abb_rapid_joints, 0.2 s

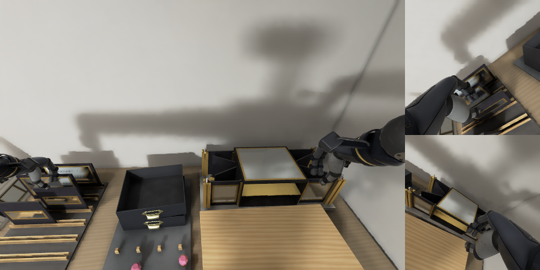R joints -37 135 37 120 82 -43 64, 520 -199 333, 0 0 -100, 99 17 0, 17, tips 15 31 124, 24 63 125, 7 63 125, -10 40 66, -21 39 59. L joints 91 100 -105 90 85 -39 8, 429 640 183, 0 0 -100, -96 -27 0, 18, tips 15 -30 125, 23 -63 125, 7 -63 126, -10 -40 66, -22 -39 60. Torso joints 758. Base. Head 13 35. Camera 135 20 686, 80 19 -57, 23 -97 0
T_ROB_R: MoveAbsJ [-36.9,135.2,37.5,119.6,82.1,-43.3,63.5], vmax, fine, tool0;
T_ROB_R: g_MoveTo 16.9;
T_ROB_R: Set_thumb [15.1,31.2,123.9];
T_ROB_R: Set_index [24.1,63.0,125.2];
T_ROB_R: Set_middle [6.5,63.2,125.1];
T_ROB_R: Set_ring [-9.7,40.5,65.9];
T_ROB_R: Set_little [-21.0,39.0,59.5];
T_ROB_L: MoveAbsJ [90.6,100.1,-104.6,89.8,85.1,-39.0,7.9], vmax, fine, tool0;
T_ROB_L: g_MoveTo 17.9;
T_ROB_L: Set_thumb [15.2,-30.3,124.9];
T_ROB_L: Set_index [23.4,-63.3,125.3];
T_ROB_L: Set_middle [6.7,-63.2,125.8];
T_ROB_L: Set_ring [-10.1,-40.2,65.9];
T_ROB_L: Set_little [-21.7,-39.0,59.6];
Set_torso [757.7];
Set_base [0.0,0.0,0.0];
Set_head [13.4,35.0];

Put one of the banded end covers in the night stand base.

T_ROB_R: MoveAbsJ [-37.0,135.2,37.5,119.5,82.1,-43.3,63.5], vmax, fine, tool0;
T_ROB_R: g_MoveTo 17.0;
T_ROB_R: Set_thumb [15.0,31.3,124.0];
T_ROB_R: Set_index [24.0,63.4,125.2];
T_ROB_R: Set_middle [6.5,63.6,125.1];
T_ROB_R: Set_ring [-9.8,40.6,65.4];
T_ROB_R: Set_little [-21.2,39.4,59.3];
T_ROB_L: MoveAbsJ [89.6,99.4,-105.9,89.1,85.2,-36.7,8.2], vmax, fine, tool0;
T_ROB_L: g_MoveTo 18.5;
T_ROB_L: Set_thumb [15.3,-29.6,124.9];
T_ROB_L: Set_middle [6.6,-63.9,125.8];
T_ROB_L: Set_little [-21.5,-38.9,59.6];
